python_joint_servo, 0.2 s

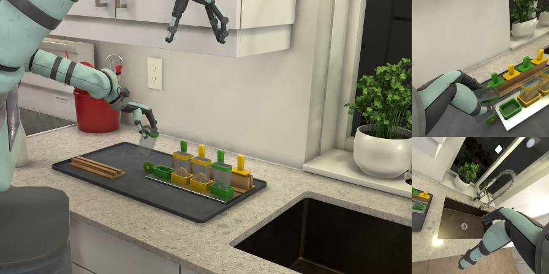R joints 137 45 -92 100 -106 93 -124, 405 14 463, 0 0 -100, 100 0 0, 81, tips 13 -10 103, 18 89 104, 3 90 105. L joints -27 88 7 110 65 -36 87, 391 503 130, 28 -36 -89, -79 -62 0, 21, tips 14 -20 105, 18 -53 106, 4 -54 105. Torso joints 382. Base. Camera 174 -921 563, 25 92 -29, 97 -26 2
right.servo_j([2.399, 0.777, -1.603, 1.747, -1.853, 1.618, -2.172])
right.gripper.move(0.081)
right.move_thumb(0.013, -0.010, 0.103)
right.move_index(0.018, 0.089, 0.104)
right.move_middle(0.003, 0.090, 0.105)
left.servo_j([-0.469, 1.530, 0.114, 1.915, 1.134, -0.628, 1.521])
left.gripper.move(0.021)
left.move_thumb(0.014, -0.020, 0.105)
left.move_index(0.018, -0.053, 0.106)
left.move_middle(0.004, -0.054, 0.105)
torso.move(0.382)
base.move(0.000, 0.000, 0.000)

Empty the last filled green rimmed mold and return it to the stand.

left.servo_j([-0.406, 1.443, 0.065, 1.890, 1.137, -0.517, 1.473])
left.gripper.move(0.006)
left.move_thumb(0.014, -0.034, 0.102)
left.move_index(0.018, -0.044, 0.103)
left.move_middle(0.004, -0.049, 0.104)
